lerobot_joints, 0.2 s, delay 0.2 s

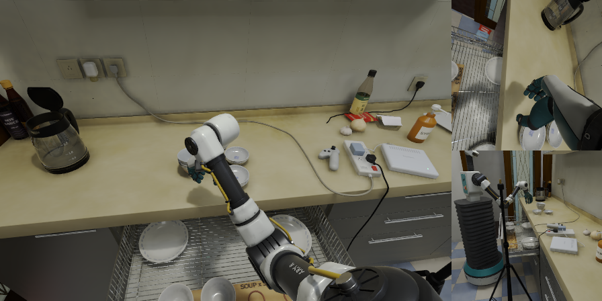R joints 30 19 106 25 -108 -22, 497 -321 975, -13 -23 -96, 87 44 -23, 46, tips 15 16 124, 21 77 125, 4 77 125, -13 78 121, -28 80 109. Torso joints 373. Base. Head -38 37. Camera 71 -58 1487, 62 -49 -62, -61 -79 1
{"j1.pos": 29.7, "j2.pos": 19.0, "j3.pos": 106.1, "j4.pos": 24.7, "j5.pos": -108.4, "j6.pos": -22.4, "grip.pos": 48, "thumb_x.pos": 15.1, "thumb_y.pos": 16.4, "thumb_z.pos": 124.4, "index_x.pos": 20.7, "index_y.pos": 77.1, "index_z.pos": 125.1, "middle_x.pos": 4.2, "middle_y.pos": 77.3, "middle_z.pos": 124.8, "ring_x.pos": -12.5, "ring_y.pos": 77.7, "ring_z.pos": 121.4, "little_x.pos": -27.7, "little_y.pos": 79.6, "little_z.pos": 109.4, "t1.pos": 372.8, "forward.pos": 0.0, "left.pos": 0.0, "turn_left.pos": 0.0, "pan.pos": -37.9, "tilt.pos": 36.9}

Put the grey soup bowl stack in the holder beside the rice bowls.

{"j1.pos": 36.6, "j2.pos": 16.4, "j3.pos": 98.0, "j4.pos": 21.6, "j5.pos": -109.6, "j6.pos": -43.6, "grip.pos": 48, "thumb_x.pos": 15.2, "thumb_y.pos": 16.2, "thumb_z.pos": 124.4, "index_x.pos": 20.5, "index_y.pos": 77.7, "index_z.pos": 125.1, "middle_x.pos": 4.2, "middle_y.pos": 77.3, "middle_z.pos": 124.8, "ring_x.pos": -12.5, "ring_y.pos": 77.7, "ring_z.pos": 121.4, "little_x.pos": -27.7, "little_y.pos": 79.7, "little_z.pos": 109.4, "t1.pos": 372.8, "forward.pos": 0.0, "left.pos": 0.2, "turn_left.pos": 0.0, "pan.pos": -37.8, "tilt.pos": 36.9}
